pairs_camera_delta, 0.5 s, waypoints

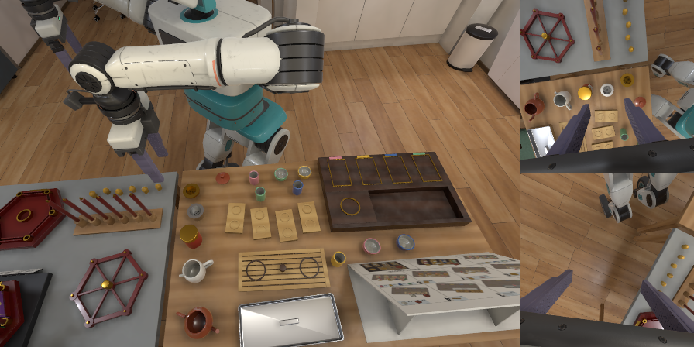R -570 -334 824, 3 55 83, 35 77 -53, 128. L -242 -21 613, 4 55 83, -7 -83 55, 64. Base. Camera 783, -3 -55 -83

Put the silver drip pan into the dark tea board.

R: position x=+1 y=+1 z=+0 | L: position x=+106 y=+128 z=+5 rotation rx=-1.3 ry=-17.5 rz=-25.9 grip=+1 | base forward=+0 left=+0 turn_left=+0.0
